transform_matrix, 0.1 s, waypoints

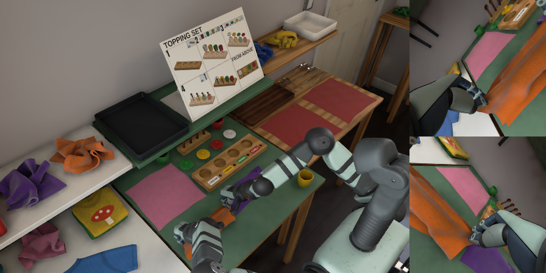R 502 50 80, -1 0 -100, 100 -1 -1, 0, tips 12 34 105, 18 42 106, 2 40 104, -11 38 102. L 499 257 78, -1 -1 -100, -100 0 1, 0, tips 14 -32 104, 17 -45 105, 4 -41 105, -11 -38 102. Base. Camera -8 626 1165, 54 -49 -69, -68 -73 -1
right matrix: 0.009 1.000 -0.005 0.502 1.000 -0.009 0.001 0.050 0.001 -0.006 -1.000 0.080; gripper: 0.000; thumb: 0.012 0.034 0.105; index: 0.018 0.042 0.106; middle: 0.002 0.040 0.104; ring: -0.011 0.038 0.102
left matrix: -0.004 -1.000 -0.008 0.499 -1.000 0.004 -0.006 0.257 0.006 0.008 -1.000 0.078; gripper: 0.000; thumb: 0.014 -0.032 0.104; index: 0.017 -0.045 0.105; middle: 0.004 -0.041 0.105; ring: -0.011 -0.038 0.102
base: 0.000 0.000 0.000

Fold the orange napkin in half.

right matrix: 0.000 1.000 -0.001 0.526 1.000 0.000 0.001 0.050 0.001 -0.001 -1.000 0.059; thumb: 0.018 0.073 0.081; index: 0.015 0.019 0.093; middle: 0.005 0.032 0.099; ring: -0.011 0.039 0.102
left matrix: 0.000 -1.000 -0.001 0.524 -1.000 0.000 0.001 0.257 -0.001 0.001 -1.000 0.057; thumb: 0.018 -0.068 0.082; index: 0.016 -0.022 0.094; middle: 0.005 -0.030 0.099; ring: -0.011 -0.039 0.102
base: 0.000 0.001 0.000
